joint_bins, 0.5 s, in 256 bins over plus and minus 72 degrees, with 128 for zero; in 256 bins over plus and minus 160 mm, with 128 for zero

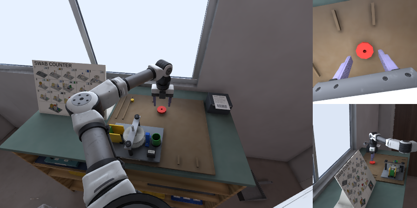R joints -17 93 91 86 87 89 134, 759 -249 69, 1 0 -100, -39 -92 0, 70. Torso joints 618. Base. Head -20 43. Camera 247 -28 594, 68 -25 -69, -34 -94 0

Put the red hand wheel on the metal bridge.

128 126 130 128 130 126 128 162 128 128 128 128 128 128
